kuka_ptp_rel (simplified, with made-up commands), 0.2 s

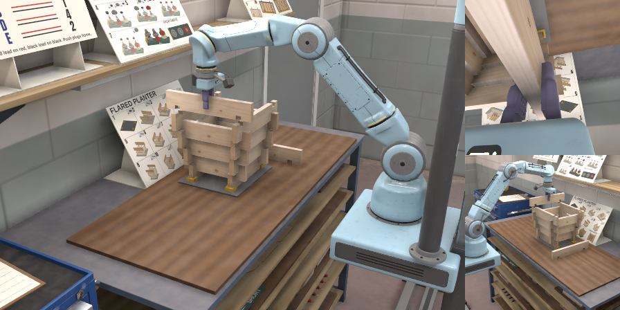R joints -9 37 -5 67 -24 92 -23, 653 68 305, 0 0 -100, 0 100 0, 16. Torso joints 579. Base. Camera -176 1405 795, 45 -81 -39, -88 -48 0

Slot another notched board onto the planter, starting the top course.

PTP_REL {A1 0.04, A2 0.09, A3 0.00, A4 0.03, A5 0.06, A6 -0.14, A7 0.01}
GRIP(0.0)
